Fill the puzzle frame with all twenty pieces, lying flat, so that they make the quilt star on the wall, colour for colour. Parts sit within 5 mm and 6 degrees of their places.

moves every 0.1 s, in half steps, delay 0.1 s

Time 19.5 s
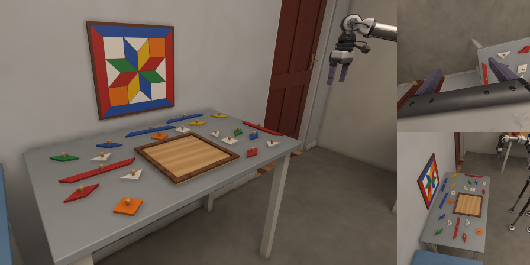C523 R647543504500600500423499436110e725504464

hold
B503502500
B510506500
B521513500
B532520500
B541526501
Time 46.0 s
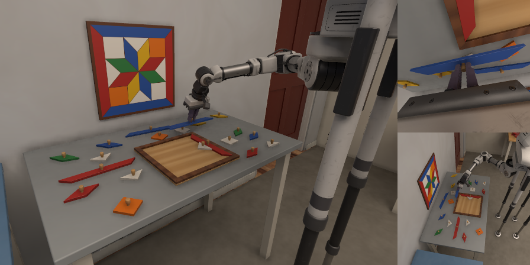C523 R492594510476593528423499436012e592524515

R527502359
R526502361
R526502361
R526500361
R526502361e411530484
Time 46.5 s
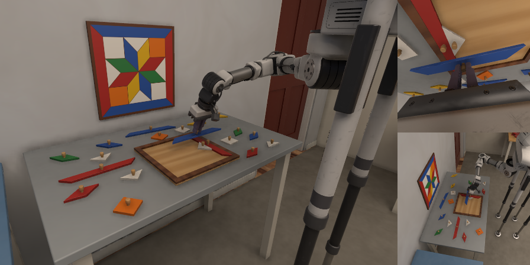C523 R499594475476593528423499436012e582527515

R526506364497500500500
R523514372
R519524397
R514530427
R508530462500500500500
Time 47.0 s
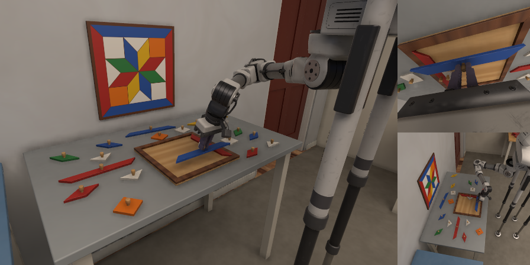C523 R506596442477593527423499436012e558535508

R503526486
R501518499
R500508500
Re503508500
hold
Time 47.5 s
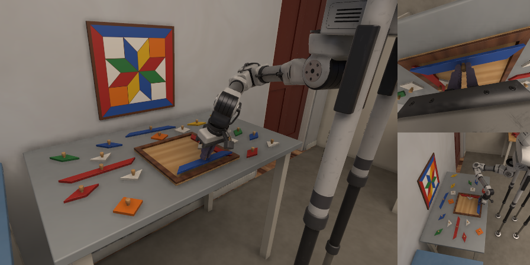C523 R507602437477593527423499436012e554538505

R500500500
hold
hold
R501502501
R503506503
R503506503
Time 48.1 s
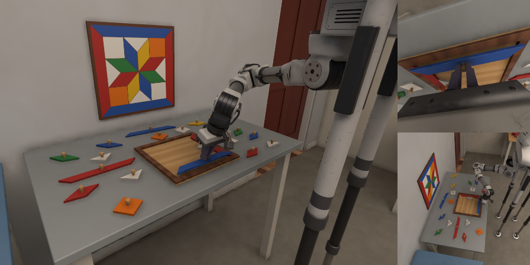C523 R507602438477593527423499436012e554539505

R501506501
R500508500
R500510500
R501510499
R503510497
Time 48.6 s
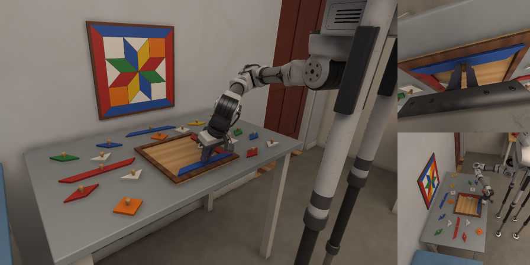C523 R507604438477593527423499436012e555540505

R501510499
R500508500
hold
hold
R500502500500500500514
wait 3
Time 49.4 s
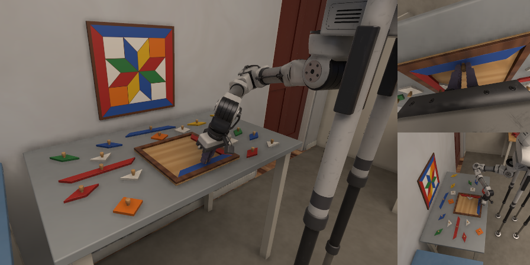C523 R508606438477593527423499436012e554540505

hold
hold
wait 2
R500488500
R500476500
R496466504
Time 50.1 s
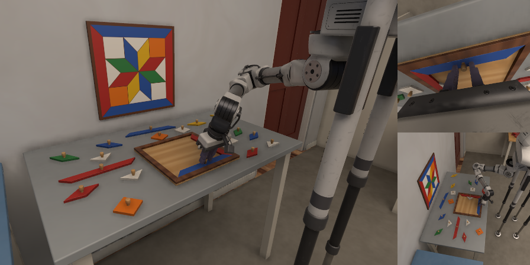C523 R508605438477593527423499436026e554540505

R488466514499500499500
R471476536e524484513
R454490559497502497500e535486517
R437498581496504496500e539484518
R425498595496504496500e535480517
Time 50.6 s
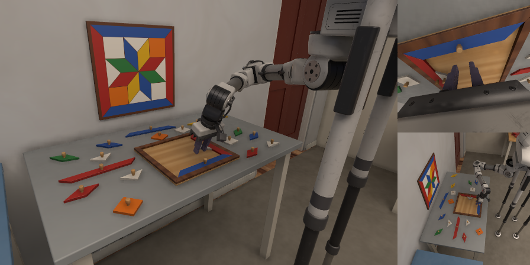C523 R501599446478594526422499437026e558536508

R420500602496504496500e525482512
R420500602496504496500e515488508
R419500604496504498500e506492503
R419500604496504498500e497496500
R419500604496504498500e485498495
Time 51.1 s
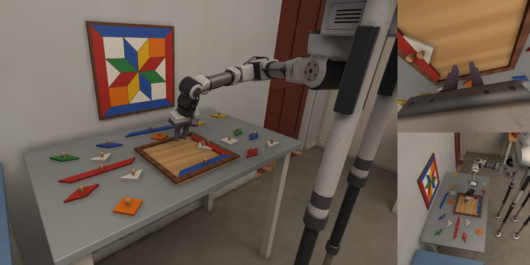C523 R480599472482596523420500440026e563532510

R420500602496504496500e472496491
R420500602496502496500e462498486
R419500601494502497500
R419502601496504498500
R420504599496504498500
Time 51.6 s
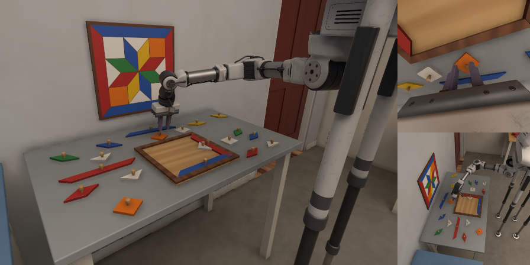C523 R459599498486597518418499442026e556532507

R426508591497504497500
R435512580497502497500
R451510556499502499500
R469508534
R487506515
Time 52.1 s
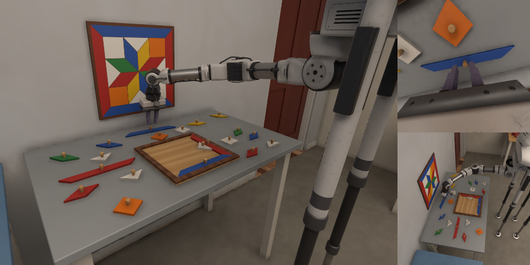C523 R443601518489598516417499445026e539532497

R496504504
hold
hold
hold
R497510500
R497520500500502500500
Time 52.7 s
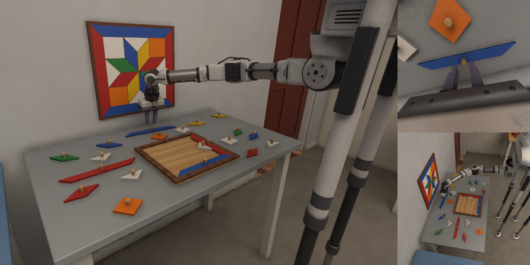C523 R442602519489598516417499445026e537533496

R497530500
R499530499
R500522500
R500512500
R500506500
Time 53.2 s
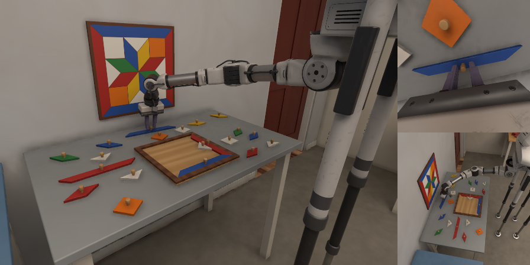C523 R441608519489598516416499446026e535536494

hold
hold
R500500500500500500474
hold
hold
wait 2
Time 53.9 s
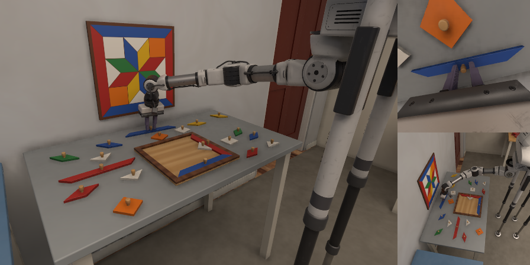C523 R441608519489598516416499446019e535536494

hold
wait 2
R500490500
R500478500
R503460497500508500500
R507450493500520500500
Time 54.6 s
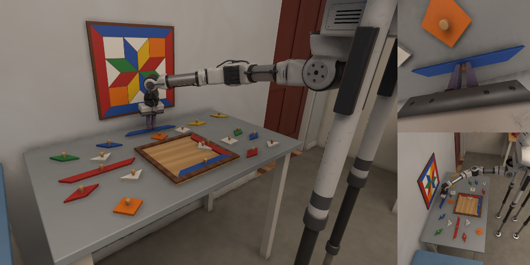C523 R441607519489598516416499445012e535535494

R512448486500538500500
R515454478500552500500
R519468471500564500500e501492501
R524484470501572501500e501496501
R524496470501574501500e499500499
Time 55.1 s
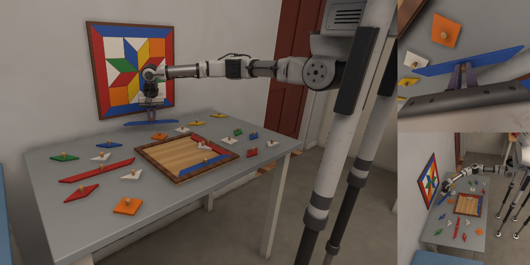C523 R444595515495598519402499478012e537529496

R524498470500574500500e496502496
R524498467500574500500
R525500468500576500500
R525502468500576500500
R525502468500574500500
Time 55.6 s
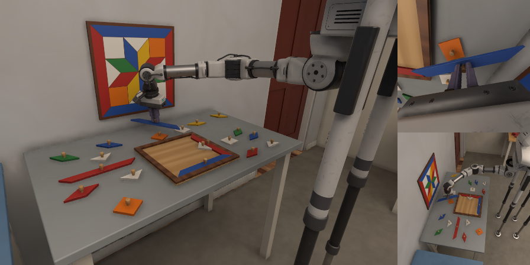C523 R451594507508598519409499542012e536530495

R524500467500574500500
R522500468500574500500
R522500468500574500500
R524500470500574500500
R525500468500576500500
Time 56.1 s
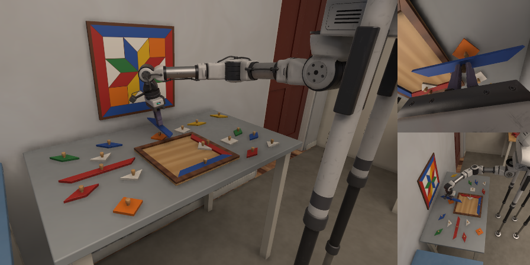C523 R457595499518598509454500589012e536532495

R524500467500576500500
R522500468500574500500
R522500468500574500500
R524502470500574500500e528506518
R524502470500574500500e532504519
